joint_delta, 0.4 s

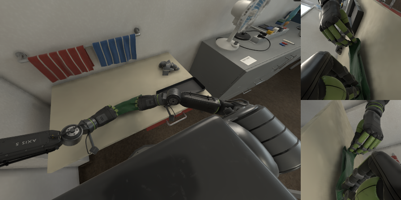R joints 7 53 -37 127 61 -32 -54, 374 -100 820, 55 24 -80, 1 96 29, 0, tips 14 35 123, 22 46 124, 4 46 125, -13 47 121, -28 49 109. L joints 85 47 -129 123 -34 -23 70, 392 48 819, 55 -24 -80, 1 96 -29, 0, tips 15 -40 125, 20 -52 126, 4 -48 126, -12 -47 122, -27 -49 109. Torso joints 393. Base. Head -26 57. Camera 84 -30 1348, 48 -23 -84, -44 -90 0

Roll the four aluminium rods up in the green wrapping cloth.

R426467536539324508532500t503518494i498489495m501494497r500500500l500500500 L462493507536508382387500t502476490i500513495m501506497r500500500l500500500 B500500500
